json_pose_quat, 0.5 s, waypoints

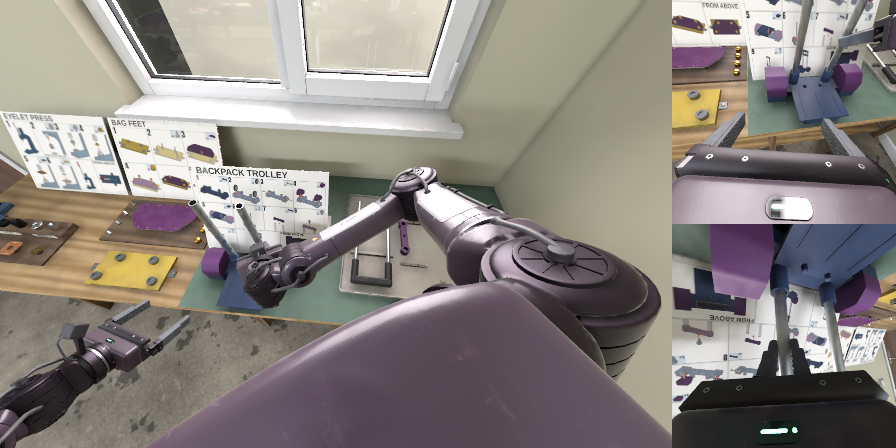R 499 -11 155, 82 -8 -56, 10 100 1, 18. L 449 255 142, 55 -61 -56, -74 -67 0, 110. Base. Head -30 54. Camera 118 -34 710, 51 -30 -81, -50 -87 0
{"right": {"position": [0.499, -0.011, 0.155], "rotation": [0.467, 0.045, 0.883, -0.020], "gripper": 0.018}, "left": {"position": [0.449, 0.255, 0.142], "rotation": [0.189, 0.808, -0.360, 0.427], "gripper": 0.110}, "base": [0.000, 0.000, 0.000], "head": [-0.525, 0.944]}

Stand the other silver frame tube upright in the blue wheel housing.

{"right": {"position": [0.498, -0.011, 0.152], "rotation": [0.468, 0.044, 0.882, -0.020], "gripper": 0.000}, "head": [-0.523, 0.944]}
